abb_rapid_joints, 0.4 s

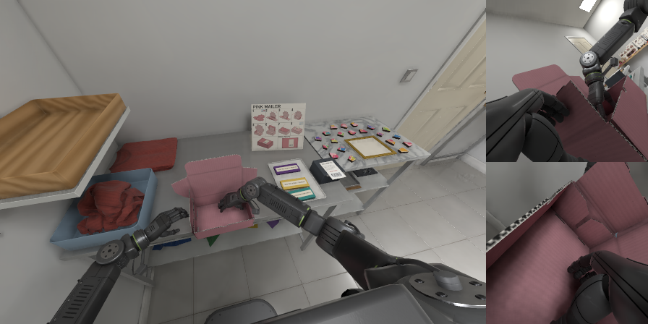R joints 30 22 -48 79 61 -56 -55, 500 -46 852, 15 -2 -99, 14 99 0, 81, tips 11 -6 104, 17 88 104, 3 88 104, -11 86 102, -24 84 88. L joints -7 35 -12 99 117 -43 -91, 438 151 937, 37 -60 -71, -38 60 -70, 60, tips 13 -3 104, 18 -77 105, 4 -76 105, -11 -77 102, -22 -75 92. Torso joints 849. Base. Camera 128 -16 1522, 69 -15 -70, -21 -98 0
T_ROB_R: MoveAbsJ [30.4,22.0,-48.3,79.3,60.7,-56.2,-55.2], vmax, fine, tool0;
T_ROB_R: g_MoveTo 80.6;
T_ROB_R: Set_thumb [11.0,-6.2,104.4];
T_ROB_R: Set_index [17.4,88.4,103.7];
T_ROB_R: Set_middle [2.8,87.8,103.9];
T_ROB_R: Set_ring [-11.0,86.1,102.2];
T_ROB_R: Set_little [-23.5,83.9,88.0];
T_ROB_L: MoveAbsJ [-7.1,34.6,-12.2,98.7,116.8,-42.6,-90.6], vmax, fine, tool0;
T_ROB_L: g_MoveTo 60.4;
T_ROB_L: Set_thumb [12.7,-3.4,104.2];
T_ROB_L: Set_index [17.7,-76.9,104.9];
T_ROB_L: Set_middle [3.7,-75.7,105.1];
T_ROB_L: Set_ring [-10.6,-76.7,101.8];
T_ROB_L: Set_little [-22.5,-74.8,91.7];
Set_torso [849.0];
Set_base [0.0,0.0,0.0];

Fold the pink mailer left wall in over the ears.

T_ROB_R: MoveAbsJ [30.4,21.4,-48.6,77.1,61.1,-55.6,-56.7], vmax, fine, tool0;
T_ROB_R: g_MoveTo 66.9;
T_ROB_R: Set_thumb [13.0,10.4,107.0];
T_ROB_R: Set_index [17.5,85.5,105.0];
T_ROB_R: Set_middle [3.7,80.8,105.6];
T_ROB_R: Set_ring [-11.0,86.2,102.2];
T_ROB_R: Set_little [-23.7,85.0,87.2];
T_ROB_L: MoveAbsJ [-6.2,34.3,-12.6,97.8,116.6,-42.7,-90.5], vmax, fine, tool0;
T_ROB_L: g_MoveTo 61.1;
T_ROB_L: Set_thumb [12.7,-3.1,104.1];
T_ROB_L: Set_index [17.8,-76.9,105.1];
T_ROB_L: Set_middle [4.0,-76.3,105.6];
T_ROB_L: Set_ring [-10.6,-76.5,101.8];
T_ROB_L: Set_little [-22.7,-77.7,91.2];
Set_torso [848.2];
Set_base [0.1,0.0,0.0];
